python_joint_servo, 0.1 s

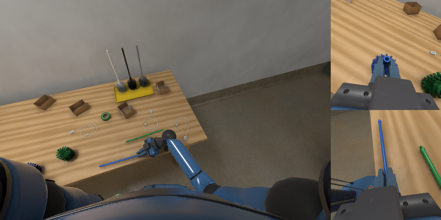R joints -33 1 90 50 -78 -78, 335 149 860, -22 75 -62, 96 28 0, 9. L joints 89 3 99 46 -66 -56, 234 705 936, 66 51 -55, 62 -79 0, 14. Torso joints 726. Base. Head 0 55. Camera 102 0 1641, 57 0 -82, 0 -100 0
right.servo_j([-0.575, 0.016, 1.579, 0.875, -1.355, -1.368])
right.gripper.move(0.009)
left.servo_j([1.553, 0.054, 1.721, 0.795, -1.154, -0.981])
left.gripper.move(0.014)
torso.move(0.726)
base.move(0.000, 0.000, 0.000)
head.move(-0.002, 0.960)

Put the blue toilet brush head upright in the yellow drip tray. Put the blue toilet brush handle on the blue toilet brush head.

right.servo_j([-0.575, 0.015, 1.584, 0.874, -1.358, -1.365])
right.gripper.move(0.000)
left.servo_j([1.553, 0.055, 1.727, 0.793, -1.159, -0.975])
left.gripper.move(0.000)
head.move(-0.003, 0.960)
